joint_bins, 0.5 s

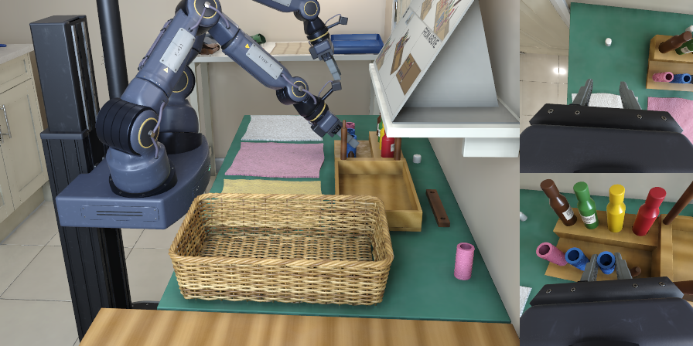R joints -67 69 -42 92 6 0 27, 565 134 62, 71 19 -68, 27 -96 0, 30. L joints 19 17 -6 89 -7 43 -24, 522 433 174, 42 0 -91, 0 -100 0, 49. Torso joints 480. Base. Camera 523 -1398 611, -13 91 -39, 99 12 -4

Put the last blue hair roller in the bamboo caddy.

128 128 128 127 128 129 128 101 128 128 128 128 128 128 128 114 128 128 128 128
